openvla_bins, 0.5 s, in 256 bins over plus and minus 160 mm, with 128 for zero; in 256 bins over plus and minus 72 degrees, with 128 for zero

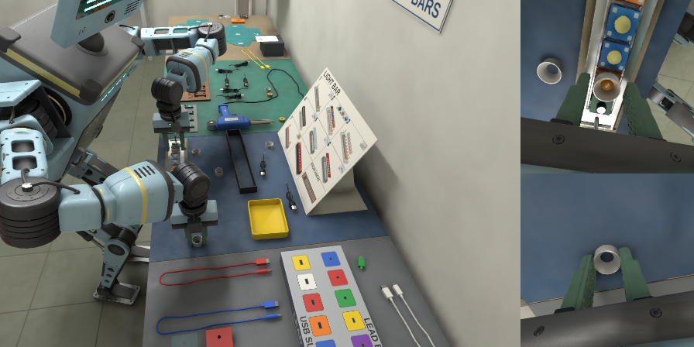R -168 174 933, -5 75 66, 99 -7 15, 27. L -286 -90 1181, -5 75 66, -99 7 -16, 38. Base. Camera 770, 4 -75 -66

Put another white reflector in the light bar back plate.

128 100 108 128 128 128 54 157 103 115 128 128 128 88 128 128 128
